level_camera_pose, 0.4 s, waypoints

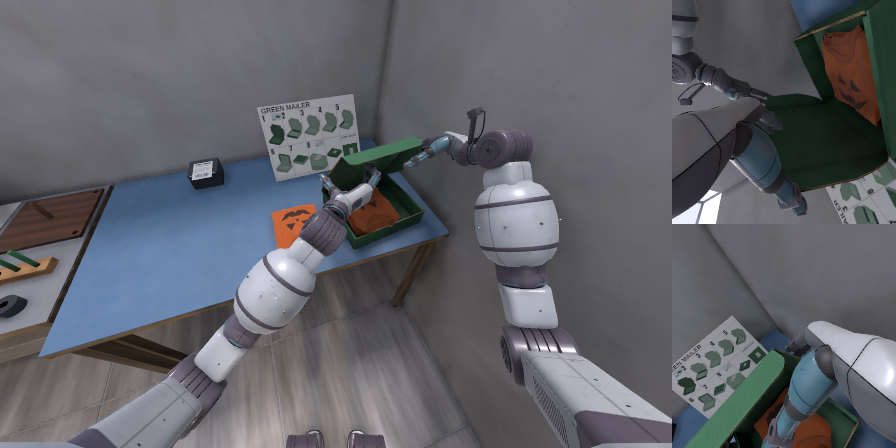R 244 402 625, -78 54 31, 47 19 86, 119, tips 16 -32 144, 30 132 153, 6 126 155. L 32 426 551, -23 1 97, -97 -2 -23, 119, tips 22 16 151, 30 -129 154, 6 -130 154. Base. Head 0 50. Camera 1457, 0 77 64, 100 0 0
R561601406422554531547519586119t500500500i500500500m500500500 L508607388477501597403498477119t500500500i500500500m500500500 B500500500 E500500

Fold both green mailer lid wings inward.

R559601405422554531547519586119i500502500m501497500 L511608387477502597403495477119t499497501i500499500
